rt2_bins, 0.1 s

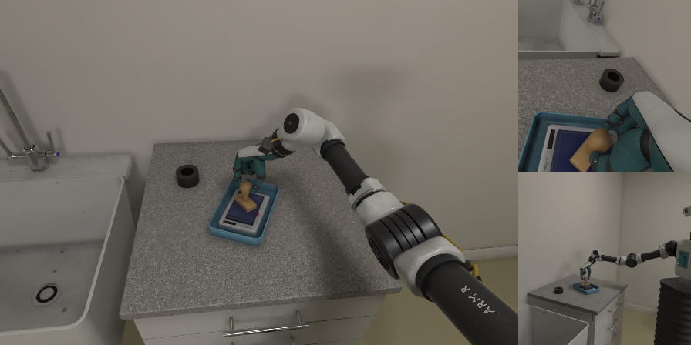R 608 -463 99, -1 26 -97, 100 0 -2, 17, tips 15 25 124, 15 70 126, 7 45 63, -10 43 56, -22 42 51. Camera 217 8 675, 45 -60 -66, -78 -62 3

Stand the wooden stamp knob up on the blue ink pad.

0 128 128 128 128 128 128 178 128 121 128 128 134 128 128 127 130 128 127 130 128 128 128
